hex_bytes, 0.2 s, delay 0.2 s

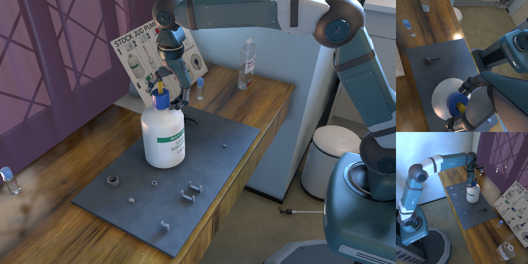R -97 490 765, -60 80 3, 80 60 -4, 62, tips 16 8 124, 24 86 125, 6 85 125. Base. Camera 721, 0 63 78, 100 0 0

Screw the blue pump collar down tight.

8127FE8057FF53444C4BA7F37FF800800800800800800800800800800
